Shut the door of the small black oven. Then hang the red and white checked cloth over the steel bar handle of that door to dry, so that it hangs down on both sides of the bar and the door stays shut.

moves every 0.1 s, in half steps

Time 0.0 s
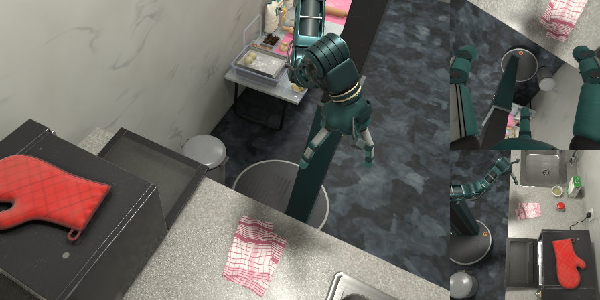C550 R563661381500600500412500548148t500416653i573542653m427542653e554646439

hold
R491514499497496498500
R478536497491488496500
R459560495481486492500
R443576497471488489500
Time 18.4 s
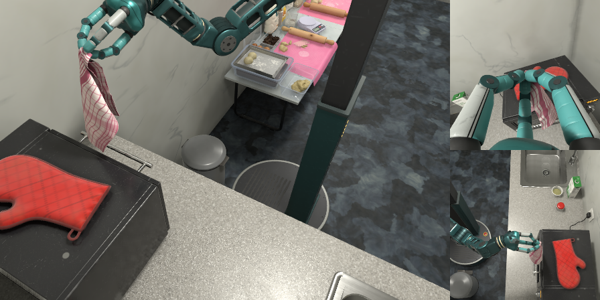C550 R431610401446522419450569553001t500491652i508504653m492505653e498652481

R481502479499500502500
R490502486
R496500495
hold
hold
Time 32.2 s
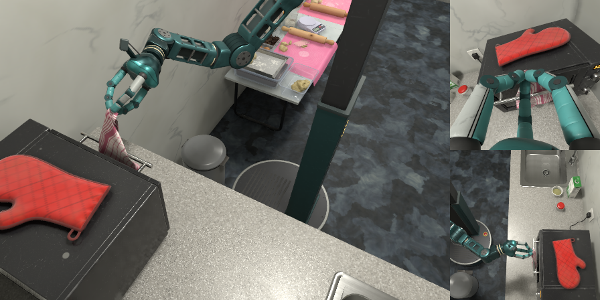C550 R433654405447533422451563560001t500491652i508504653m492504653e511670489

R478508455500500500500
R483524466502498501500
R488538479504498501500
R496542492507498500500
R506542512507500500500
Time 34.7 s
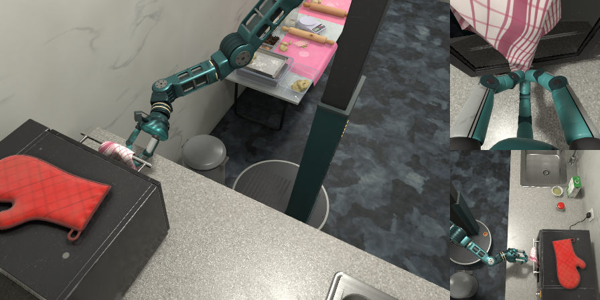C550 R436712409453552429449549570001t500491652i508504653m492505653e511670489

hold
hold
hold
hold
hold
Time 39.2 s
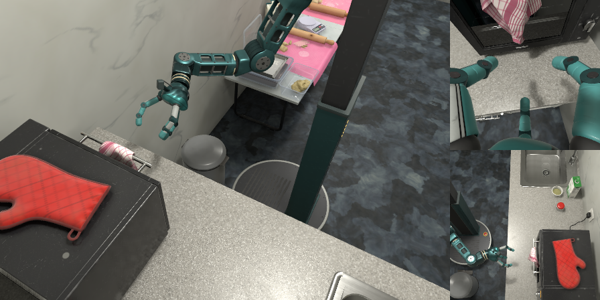C550 R449704433453552429449549570092t500446653i547527653m453527652e531685505

done
